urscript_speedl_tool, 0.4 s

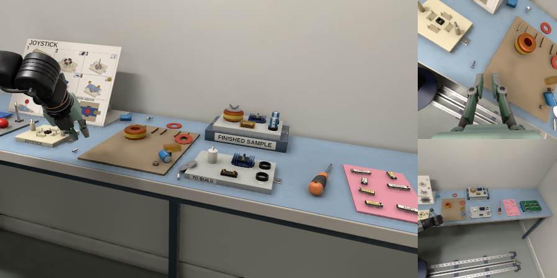R -331 310 754, 3 78 62, 93 -24 26, 17. Base. Camera 388, 2 38 93, 100 -6 0

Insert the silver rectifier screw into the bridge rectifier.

speedl(in_tool([-0.002, -0.070, 0.043, -0.07, 0.47, 0.75]), a=5)
rq_move(209)
set_base([0.000, 0.000, 0.000])
